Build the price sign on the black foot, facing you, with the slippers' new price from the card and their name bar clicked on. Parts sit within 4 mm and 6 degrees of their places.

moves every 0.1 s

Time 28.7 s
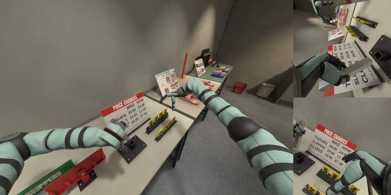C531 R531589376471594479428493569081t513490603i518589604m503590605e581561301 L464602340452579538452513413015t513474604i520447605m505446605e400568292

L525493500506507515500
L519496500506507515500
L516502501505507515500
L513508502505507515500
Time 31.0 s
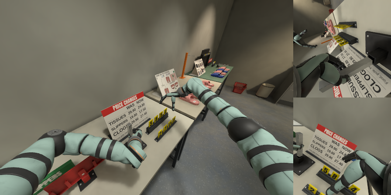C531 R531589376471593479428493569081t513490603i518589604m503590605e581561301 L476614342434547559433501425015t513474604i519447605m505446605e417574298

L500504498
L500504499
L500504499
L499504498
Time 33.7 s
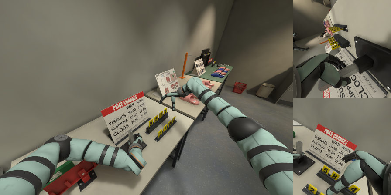C531 R531589376471593479428493569081t513490603i518589604m503590605e581561301 L476627342435547559433502425030t512482604i520439605m505439605e419579297

hold
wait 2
L500498498
L503496495
L507493492
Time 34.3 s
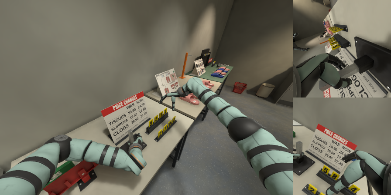C531 R531589376471593479428493569081t513490603i518589604m503590605e581561301 L476627341435547559433502425033t513484604i520437605m505438605e420580297

L513489486
L518485480
L518483476e514512498
L518483474
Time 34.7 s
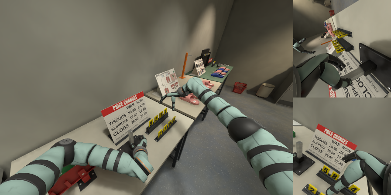C531 R531589376471593479428493569081t513490603i518589604m503590605e581561301 L483621333435547559433502426034t513484604i520437605m505438605e424584296

L513486480
L507491487
L503495494
hold
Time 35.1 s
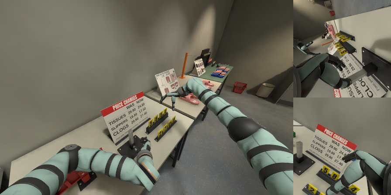C531 R531589376471593479428493569081t513490603i518589604m503590605e581561301 L487617327435547559433502426034t513484604i520437605m505438605e427590294

hold
hold
B500499501
B499494507
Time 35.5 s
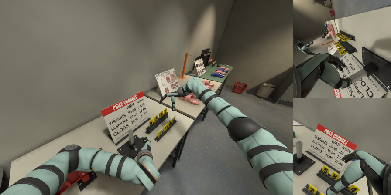C532 R531589376471594479428493569081t513490603i518589604m503590605e581561301 L488617327435547559433502425034t513484604i520437605m505438605e428590294

B498485519
B497475533
R505498498501500500500 B496465545
B495456556
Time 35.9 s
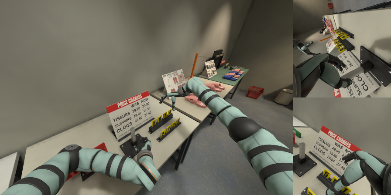C532 R532589376472594480428493569081t513490603i518589604m503590605e582561299 L488617327435547559433502426034t513484604i520437605m505438605e429590296

R504499498 B495450564
L502499499 B495446569
B495444571
B495444571
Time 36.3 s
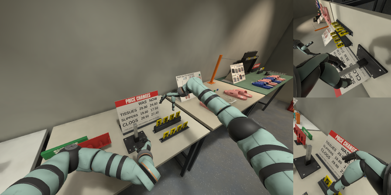C531 R531589376472594480428493569081t513490603i518589604m503590605e580561300 L487617328435547559433502425034t513484604i520437605m505438605e426590297

B496447568
B496451562
B496458553
B496466543
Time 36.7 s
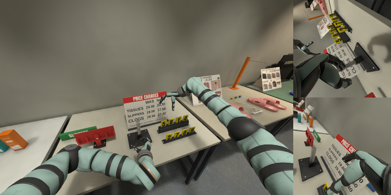C531 R530589376471594480428493569081t513490603i518589604m503590605e579561300 L487617328435547559433501425034t513484604i520437605m505438605e425590296

B497476531
B498487517
hold
hold
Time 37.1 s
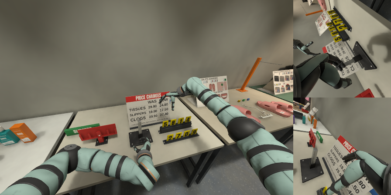C531 R530589376472594480428493569081t513490603i518589604m503590605e580561301 L487617327435547559433502425034t513484604i520437605m505438605e426590294

hold
hold
hold
hold
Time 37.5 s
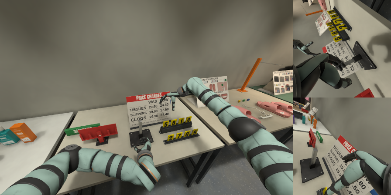C532 R531589376472594480428493569081t513490603i518589604m503590605e581561301 L487617327435547559433502425034t513484604i520437605m505438605e428590294

hold
hold
hold
hold
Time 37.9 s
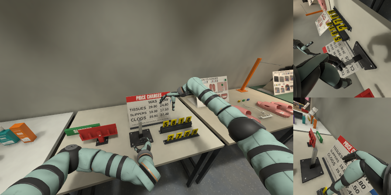C532 R531589376472594480428493569081t513490603i518589604m503590605e581561301 L487617327435547559433502425034t513484604i520437605m505438605e428590294

Ri501500500
Rm501500500
Ri502500500m502500500
hold
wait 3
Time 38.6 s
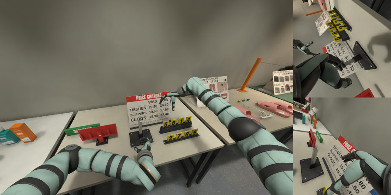C532 R531589376472594480428493569081t513490603i520589604m505590605e581561301 L487617327435547559433502425034t513484604i520437605m505438605e428590294

hold
R505498495500504500500t500504501i500492501m500495500 L493496502500498496500t500499500
R512498490500509500500t500510501i500487501m500489500 L485494505499496492500t500494500i500502500m500502500
R518499486500513500500t500511501i500487500m500488500 L477491508498495489500t500497500
